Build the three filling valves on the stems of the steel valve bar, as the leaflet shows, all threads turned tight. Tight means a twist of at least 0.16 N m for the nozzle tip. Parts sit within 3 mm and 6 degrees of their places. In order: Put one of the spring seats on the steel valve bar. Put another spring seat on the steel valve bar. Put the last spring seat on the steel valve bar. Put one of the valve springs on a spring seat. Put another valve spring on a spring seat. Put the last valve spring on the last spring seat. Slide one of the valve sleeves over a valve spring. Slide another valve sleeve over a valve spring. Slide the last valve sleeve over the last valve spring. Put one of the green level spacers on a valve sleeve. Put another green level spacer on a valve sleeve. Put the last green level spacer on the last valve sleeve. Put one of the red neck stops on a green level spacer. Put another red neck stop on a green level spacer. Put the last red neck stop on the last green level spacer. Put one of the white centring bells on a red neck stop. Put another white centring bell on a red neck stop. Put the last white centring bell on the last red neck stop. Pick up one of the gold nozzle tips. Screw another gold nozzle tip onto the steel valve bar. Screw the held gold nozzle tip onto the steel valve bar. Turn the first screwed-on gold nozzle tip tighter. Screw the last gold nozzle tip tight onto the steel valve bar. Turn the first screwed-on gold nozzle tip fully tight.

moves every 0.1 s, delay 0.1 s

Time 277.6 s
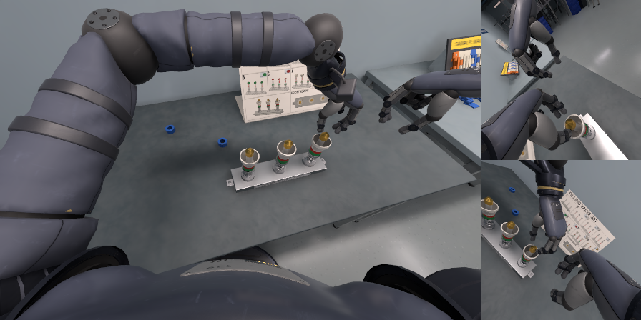C556 R587564319501600500453500588028t515525625i523568626m506568626r490540566l479539559e638545235 L558577328500600499401500488028t515474625i524432626m507431626r490459565l478461560e455526319

L500500500500480500500
L500499499500480500500e504492497
L500499499500481501500e504505501
L500500500500481500500e506509502
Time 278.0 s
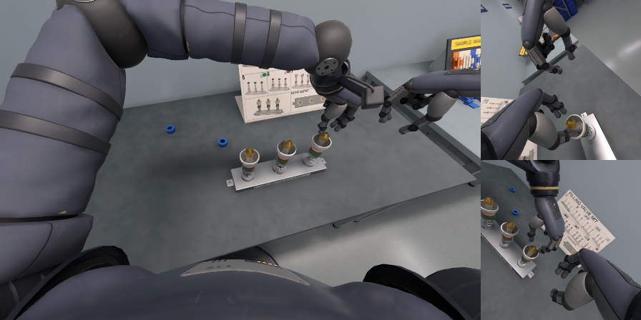C556 R587564319501600500453500588028t515525624i523568626m506568626r490540566l479539559e638545235 L558577328500600500410500456028t515475625i524432626m507431626r490460566l478461560e456521317

L500501500500481500500e507513503
L500500500500480500500e508511502
L500500500500482500500
L500499499500489500500
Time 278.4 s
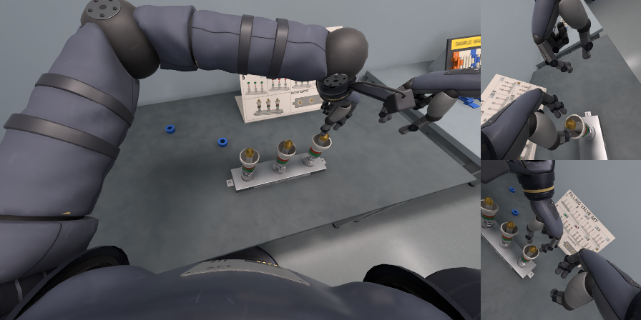C556 R587564319501600500453500588028t515525625i523568626m506568626r490540566l479539559e638545235 L558577328500600499424500435028t515475625i524432626m507431626r490460566l478461560e458525318

hold
hold
hold
hold
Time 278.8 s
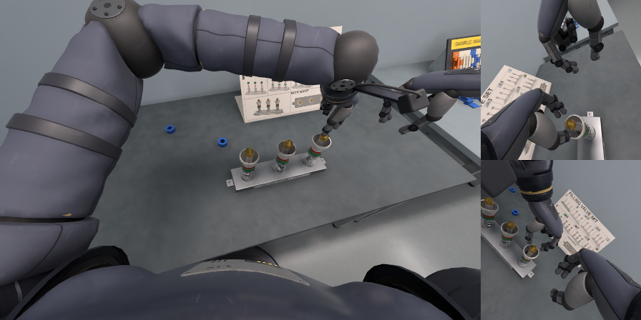C556 R587564319501600500453500588028t515525625i523568626m506568626r490540566l479539559e638545235 L558577328501600499431500427028t515475625i524432626m507431626r490460566l478461560e460524317

L500503499
L501507499
L501510499
L500511499m500501500e502511503
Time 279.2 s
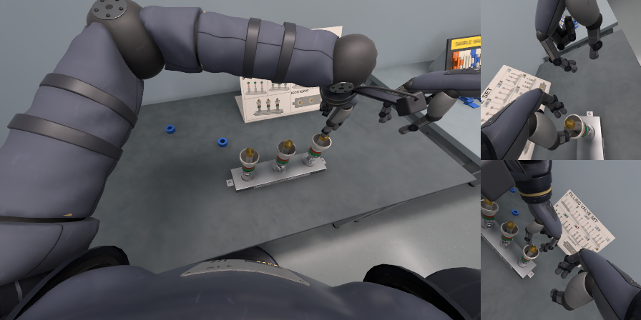C556 R587564319501600500453500588028t515525624i523568626m506568626r490540566l479539559e638545235 L558578328500600500431500428028t515475625i524432626m507431626r490460566l478461560e460524317

L500511499e501511503
L500509500t500498500i500501500e502509502
L500507500t500499500m500501500e501509502
L500504500t500495500i500505500m500505500e500509502
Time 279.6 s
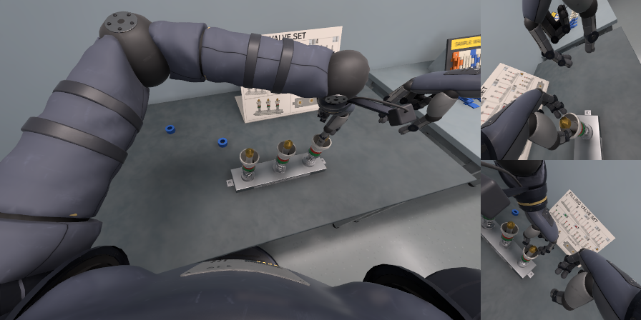C556 R587564319501600500453500588028t515525625i523568626m506568626r490540566l479539559e638545235 L559583327500600499431500428026t515474625i524432626m507432626r490460566l478461560e461530319

L499502499t500494500i500506500m500506500
Li500506500m500506500
L499500499t500495500i500506500m500501500
Lt500500499i500506500
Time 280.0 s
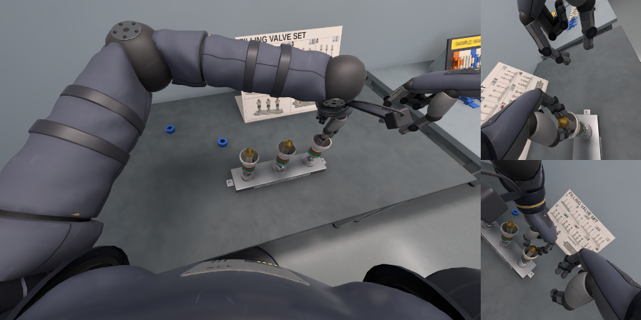C556 R587564319501600500453500588028t515525625i523568626m506568626r490540566l479539559e638545235 L559584327501600499431500428017t515469625i524438626m507436626r490460566l478461560e460531319

Lt500493498i499504499m499506498
Lt502481494i498509496m499513495r500500498l501500498
Lt503471488i497514493m499517492r500500497
L499501499500501500500t504468486i497516493m499518491l501499497
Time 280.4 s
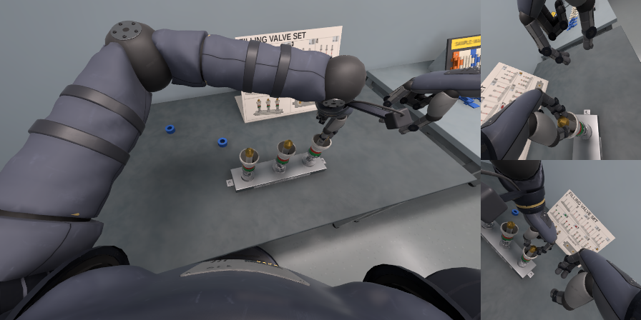C556 R587564319500600500453500588028t515525625i523568626m506568626r490540566l479539559e638545235 L558584327500600500431500428013t515467624i524441626m506437626r490459565l479461559e460531319

L499501500500507500500i497515494r500500497
L499500500500514500500r500500497l501500497
L499500500500517500500t503470486m500517492l500500498
L499501500500517500500r500500497l500500498
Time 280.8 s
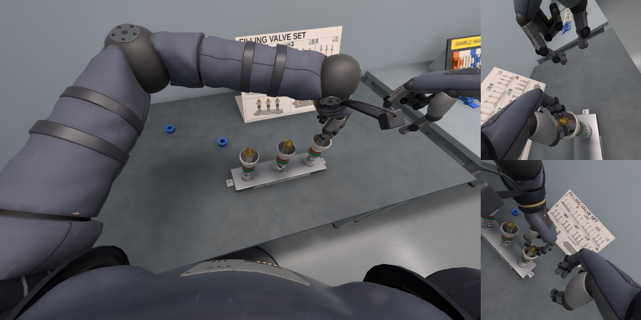C556 R587564319501600500453500588028t515525625i523568626m506568626r490540566l479539559e638545235 L558584327500600500424500435012t516466624i524441625m505437625r490459562l479460556e458532320

L499501500500517500500t500473488i497514494m501515493l500500498
L499501499500517500500t499472488i497516494r500499497l500499498
L499501499500518500500t497471487i497518493m500515493l500499498
L499501499500518500500r500499498l500499498
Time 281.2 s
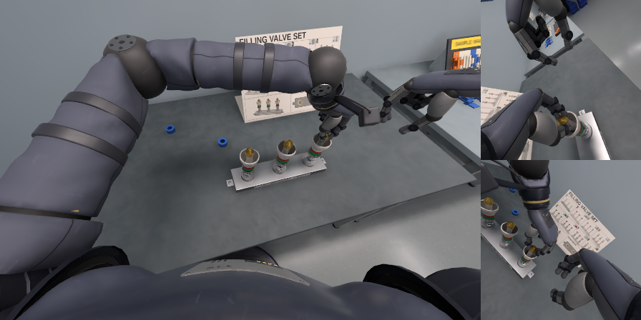C556 R587564319501600500453500588028t515525625i523568626m506568626r490540566l479539559e638545235 L558584327500600500408500460011t521465624i523439626m507439625r490459558l478460553e455537321

L499501498500518500500t494471487r500499498
L498502498500518500500e498508501
L498502498499518500500t491472487m500513494r500498499l500499499
L499502499499518500500
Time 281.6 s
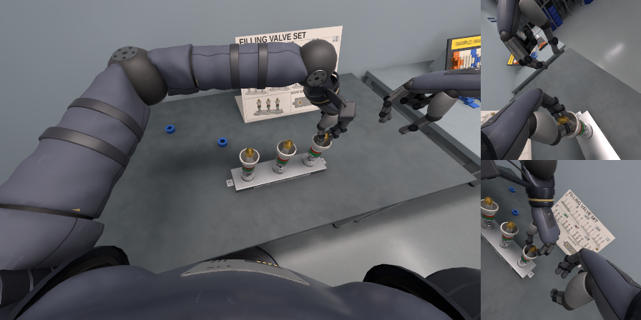C556 R587564319501600500453500588028t515525625i523568626m506568626r490540566l479539559e638545235 L558584327501600501401501485009t523464623i524439626m505440625r490458556l478459551e454541321

L499502498499519501500t488474487i497519492
L498502499500518501500e507506500
L499502499500518500500t486476488m501513494e505499499
L498502499500519500500
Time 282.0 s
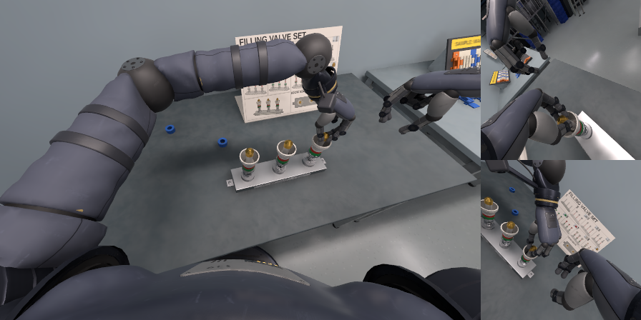C556 R587564319501600500453500588028t515525625i523568626m506568626r490540566l479539559e638545235 L558585327500600500400500508006t525462623i525440625m504440625r490457556l478458551e455545321

L498502499500519501500t483476488i496516493e509504498
L498502499499517501500e510498498
L498502498499511501500
L497502498500505501500t493475489i496517494m501513494
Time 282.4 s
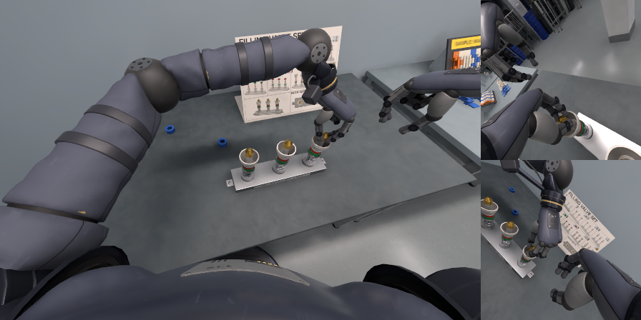C556 R587564319500600500453500588028t515525625i523568626m506568626r490540566l479539559e638545235 L558585328501600500406501534005t527461622i525440625m504442624r490457556l478458551e459544321

hold
L497501498500502501500
Lt491476489i495518493m501513494
hold
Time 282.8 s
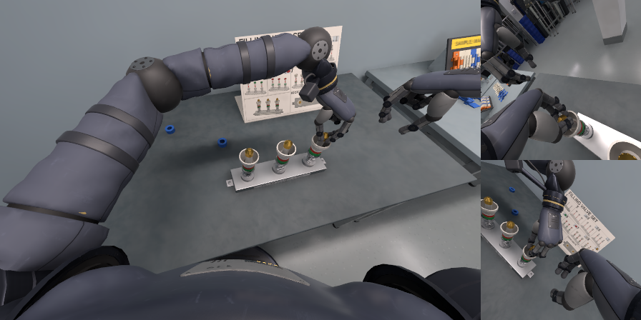C556 R587564319500600500453500588028t515525625i523568626m506568626r490540566l479539559e638545235 L558585328501600500407501536003t530459622i526439626m505443624r490457556l478458551e459544320

Lt494482492i497514495m500510495
L498501498t497494498i500505499m500503499
L499499498t500501500i501500500m500499500
L499489499500499501500t499502500i500498500m500497500
L498475498500497501500t499503500i500497500m500496500e500483499
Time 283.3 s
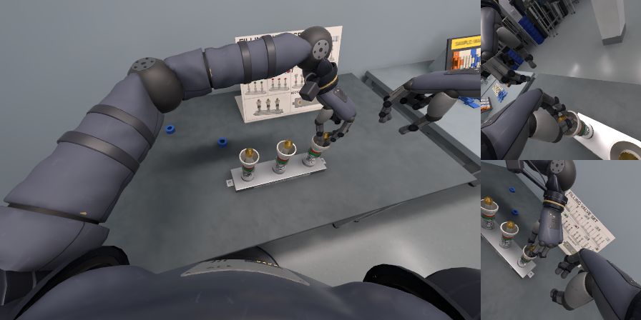C556 R587564319500600500453500588028t515525625i523568626m506568626r490540566l479539559e638545235 L558584328501600500407501536005t531460622i526437626m504442625r490457556l478458551e460543320

L492460497500495500500t498504500i500497499m500496499e491465498
L483456496500493500500t493510501i499494499m501493500r500502504l501502504
L469463495500493500500t490511502l500501503
L457474493499493501500t489509502i499498500m502496501r500502507l501502505
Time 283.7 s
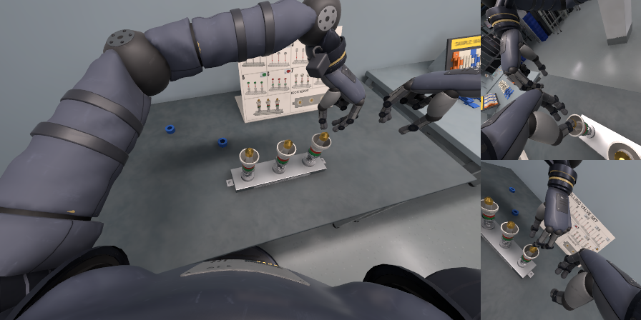C556 R587564319500600500453500588028t515525625i523568626m506568626r490540566l479539559e638545235 L555570327501600500405500530015t528465622i525434625m504436624r490457557l478459551e456532320

L450485493499493501500t492505501i499500500r500500504l500501503
L448491492500494500500r500500504
L448494491500494500500t497501500m500499500l500500502e445495492
L448494490499494500500r500500502
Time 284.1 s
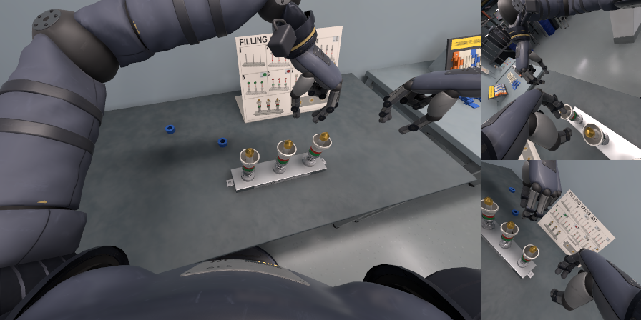C556 R587564319500600500453500588028t515525625i523568626m506568626r490540566l479539559e638545235 L535562324501600500402500520027t517474624i524432625m506432625r490459563l478461556e435528319

L447494491499494501500r500500502l501500502
L447495492500494501500
L447495491500494501500r500501501l500500502e450500478
L448494491499494501500l500500501e451500474
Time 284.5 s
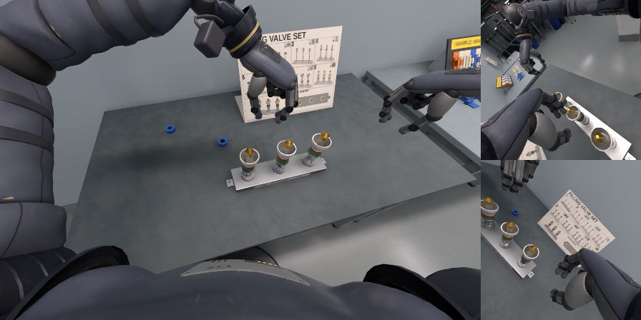C556 R587564319500600500453500588028t515525624i523568626m506568626r490540566l479539559e638545235 L512559320501600500401501511028t515474624i524432625m506432625r490459566l479461558e411527313

L448494491499494500500
L450495492499494500500
L459496493499495501500
L471497495500497501500
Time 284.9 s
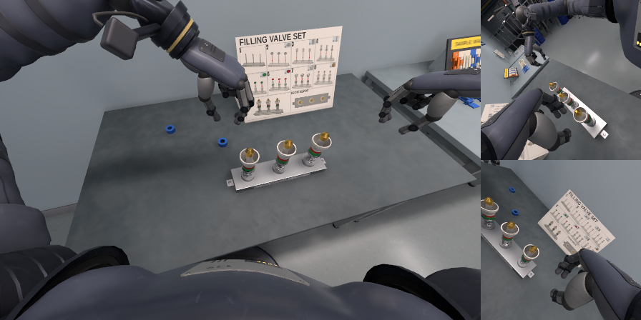C556 R587564319500600500453500588028t515525625i523568626m506568626r490540566l479539559e638545235 L490557316501600500400501502028t515474624i524432625m506432625r490460566l479461559e391529301

L486498498
hold
L500500501499500501500
hold
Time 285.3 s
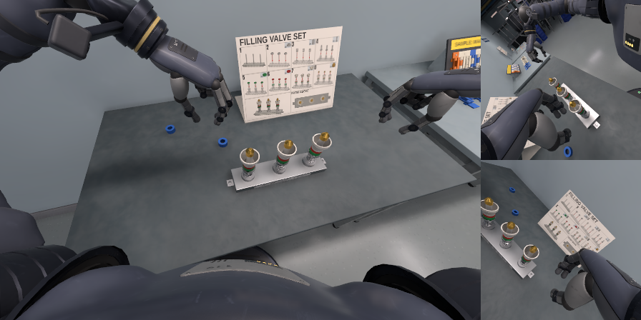C556 R587564319501600500453500588028t515525625i523568626m506568626r490540566l479539559e638545235 L482556314501600500400501499028t515474624i524432625m506432625r490460566l479461559e385531296

hold
hold
hold
hold
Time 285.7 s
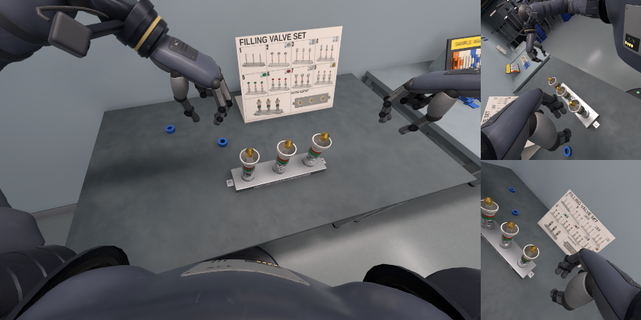C556 R587564319501600500453500588028t515525625i523568626m506568626r490540566l479539559e638545235 L482556315500600499400500499028t515474624i524432625m506432625r490460566l479461559e385531296

hold
hold
hold
hold
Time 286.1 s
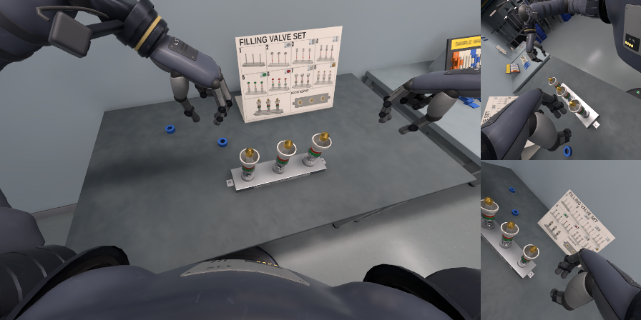C556 R587564319501600500453500588028t515525625i523568626m506568626r490540566l479539559e638545235 L482556315500600500400500499028t515474624i524432625m506432625r490460566l479461559e385531296

hold
hold
